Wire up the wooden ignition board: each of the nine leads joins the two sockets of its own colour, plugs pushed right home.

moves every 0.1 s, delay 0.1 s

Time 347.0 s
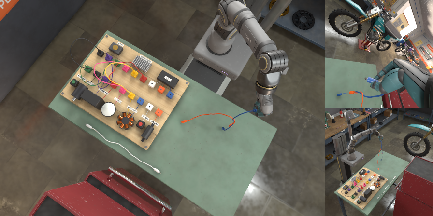C576 R588699292492600499519500402002t514528604i513547606m506538552e570684388

R496500501499487510500
R494500501498481514500
R493500501498480516500e494502497
R493500500498479516500
R493500500498479516500
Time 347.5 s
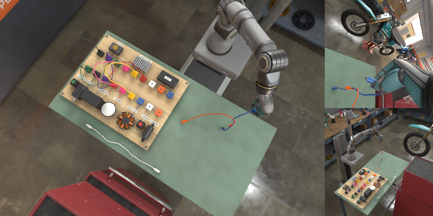C576 R587699292478597494537503407002t514528604i513547606m506538552e569685388

R494499500498478516500
R494499499499479516500t501517494i503483492
R494499499499479516500t501511497i502488496
R494499498499479516500t501509497i501490496
R494499499498478516500
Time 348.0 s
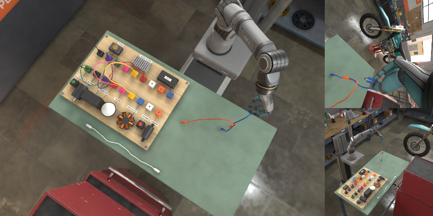C576 R584699292460590484561513421002t514528604i515548606m506538552e567686387

R494499499498478516500
R494499498498479516500
R494498498498479516500
R495498497498479516500
R495497497498479517500
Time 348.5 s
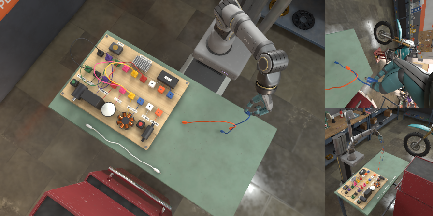C576 R581698290448580468577527442003t514527604i514547605m506538552e566686386

R495497497498479517500
R496497497498479516500
R495497497498479516500
R496497496499479516500
R497496496499478516500
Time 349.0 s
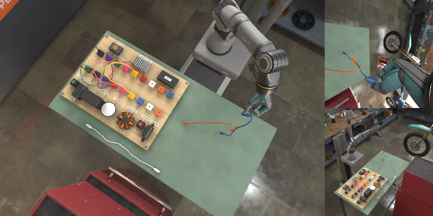C576 R580697289444566451583544464003t514527604i514547605m506538552e565687386

R497496496499478516500
R497496496498479516500e494503497
R497497496498479516500
R498497496498479516500
R499496496498479516500
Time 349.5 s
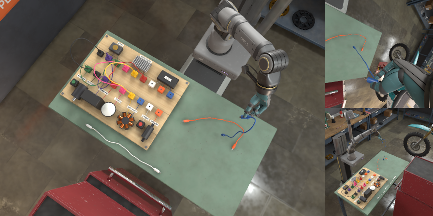C576 R579695286447553434578562488003t514527604i514547605m506538552e563688384

R499496496498479516500
R499496496498479516500
R500496496498479516500
R500497496498480515500
R500497497499485511500
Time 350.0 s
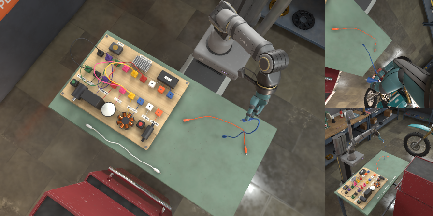C576 R579693284458541419563577507003t514527604i514547605m506538552e562689384

hold
hold
R499499500500499501500
hold
hold
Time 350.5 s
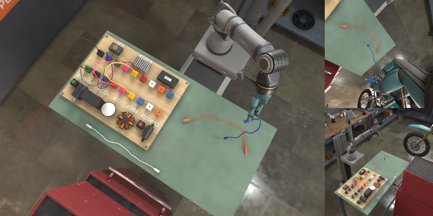C576 R580693283464538415556582513003t514527604i514547605m506538552e561689383

hold
hold
hold
hold
hold
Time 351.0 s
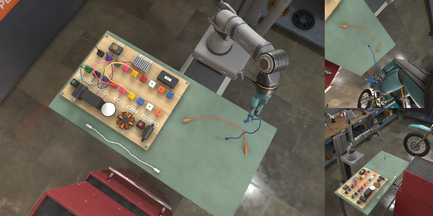C576 R580693283464538415555582513003t514527604i514547605m506538552e562689383

hold
hold
hold
hold
hold
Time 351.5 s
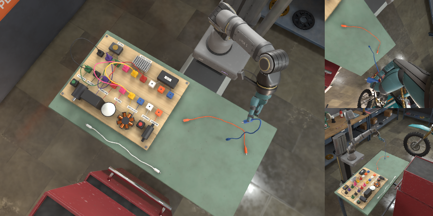C576 R580693283464538415555582513003t514527604i514547605m506538552e562689383

hold
hold
hold
R500500500497506497500
R500501500494513494500
